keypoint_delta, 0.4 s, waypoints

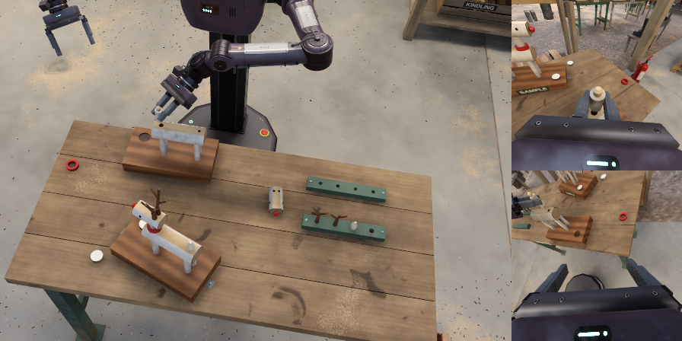R -527 1286 1323, 36 73 -58, -93 31 -19, 110. L -228 1306 1063, -65 50 -57, -66 0 75, 23. Base. Camera 1547, 5 83 55, 100 -6 0

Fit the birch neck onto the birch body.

R500500500500500500500500500 L503515498506503495493503509 B500500500
